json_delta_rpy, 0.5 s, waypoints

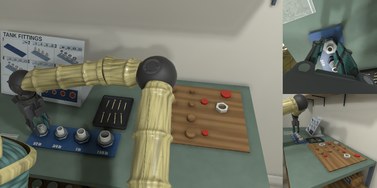R 601 250 57, 0 0 -100, 85 -53 0, 37. Base. Camera -39 -262 869, 73 11 -67, 14 -99 -1

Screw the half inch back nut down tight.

{"arm": {"position": {"x": -0.2, "y": 0.3, "z": -0.4}, "rotation": {"roll": -0.1, "pitch": -0.2, "yaw": -61.2}, "grip": 0.28}, "base": {"forward": 0.1, "left": 0.0, "turn_left": 0.0}}
